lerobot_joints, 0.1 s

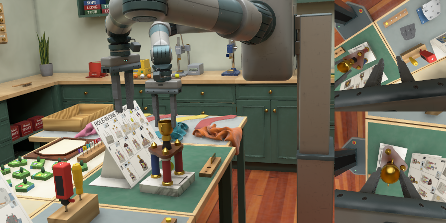R joints 92 -3 -108 109 -94 72 -156, 413 126 253, 0 0 -100, 100 -4 0, 55. L joints 119 66 -123 128 95 -79 -143, 462 360 369, 0 0 -100, 36 93 0, 39. Torso joints 875. Base. Camera -127 1547 642, 34 -91 -22, -94 -34 -6
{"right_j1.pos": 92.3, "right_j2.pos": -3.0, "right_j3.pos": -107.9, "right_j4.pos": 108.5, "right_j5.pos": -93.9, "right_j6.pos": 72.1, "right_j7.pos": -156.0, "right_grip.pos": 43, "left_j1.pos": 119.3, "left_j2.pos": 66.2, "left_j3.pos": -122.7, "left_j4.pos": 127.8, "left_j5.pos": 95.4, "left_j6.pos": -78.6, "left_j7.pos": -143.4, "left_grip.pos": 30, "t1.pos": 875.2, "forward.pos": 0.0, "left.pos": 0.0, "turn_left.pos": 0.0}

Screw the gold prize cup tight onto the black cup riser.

{"right_j1.pos": 92.0, "right_j2.pos": -3.0, "right_j3.pos": -107.6, "right_j4.pos": 108.3, "right_j5.pos": -94.1, "right_j6.pos": 72.5, "right_j7.pos": -144.7, "right_grip.pos": 35, "left_j1.pos": 119.3, "left_j2.pos": 66.2, "left_j3.pos": -122.7, "left_j4.pos": 127.7, "left_j5.pos": 95.4, "left_j6.pos": -78.7, "left_j7.pos": -143.4, "left_grip.pos": 30, "t1.pos": 875.0, "forward.pos": 0.0, "left.pos": 0.1, "turn_left.pos": 0.0}
